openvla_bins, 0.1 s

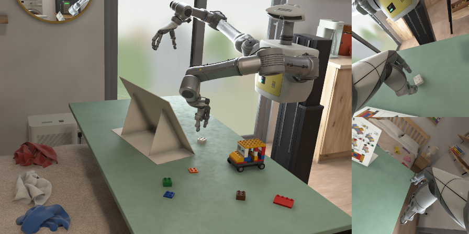R -59 -394 2286, -6 94 34, -92 8 -38, 104, tips 9 -10 133, 25 112 135, 6 113 135, -11 113 131. L 117 44 1821, -4 94 35, -52 27 -81, 26, tips 14 -21 134, 16 -80 136, 7 -47 80, -11 -44 72. Base. Camera 749, 6 -94 -34

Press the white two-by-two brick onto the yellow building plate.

128 128 128 128 128 128 255 128 128 128 128 128 128 128 128 128 128 128 128 127 129 129 128 128 128 64 128 128 128 128 128 128 128 128 128 128 128 128 128 128 128
